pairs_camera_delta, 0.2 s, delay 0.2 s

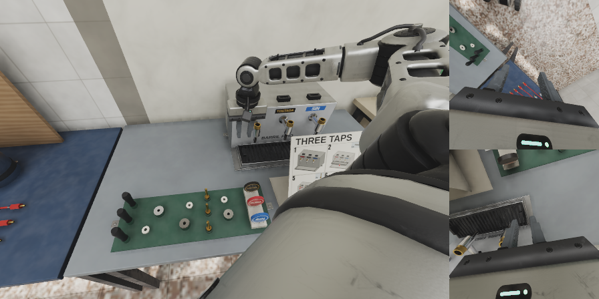R 66 -55 604, 0 68 73, -99 9 -8, 24. L -432 193 77, 0 68 74, -75 48 -45, 61. Base. Head -42 47. Camera 1346, 0 -68 -73

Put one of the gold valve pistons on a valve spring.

R: position x=-61 y=+75 z=-10 rotation rx=-0.1 ry=-0.1 rz=+0.1 | L: position x=+0 y=+0 z=+0 | base forward=+0 left=+0 turn_left=+0.0 | head pan=+0.2 tilt=+0.0
